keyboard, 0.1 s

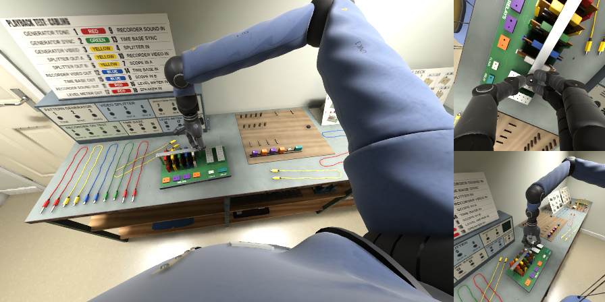R -144 575 481, 1 100 0, -57 0 82, 13, tips 0 -18 176, 15 18 177, -15 17 178. Base. Head -7 52. Camera 713, 0 79 61, 100 0 0

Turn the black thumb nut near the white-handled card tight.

> x13 thumb 0 -3 2 index 0 2 1
